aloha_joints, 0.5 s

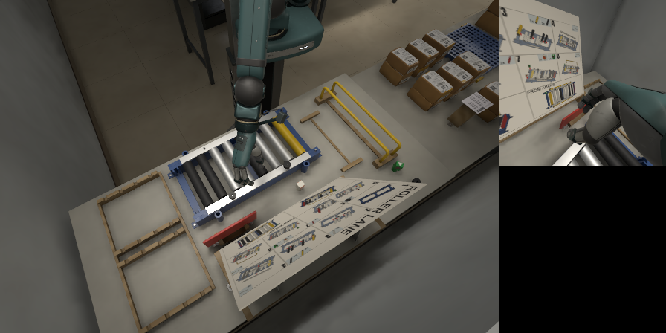R joints 27 27 115 -3 33, 586 -236 247, 28 23 -93, 60 -80 -1, 44, tips 15 17 124, 23 76 125, 6 76 125. Torso joints 742. Base. Camera 871 -325 902, -43 11 -90, 31 95 -3
[0.476, 0.468, 2.000, -0.044, 0.577, 0.46, 0.015, 0.017, 0.124, 0.023, 0.076, 0.125, 0.006, 0.076, 0.125, 0.742, 0.000, 0.000, 0.000]

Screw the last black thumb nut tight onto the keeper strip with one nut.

[0.200, 0.449, 2.010, -0.015, 0.440, 0.46, 0.015, 0.017, 0.124, 0.023, 0.076, 0.125, 0.006, 0.077, 0.125, 0.742, 0.000, 0.000, 0.000]
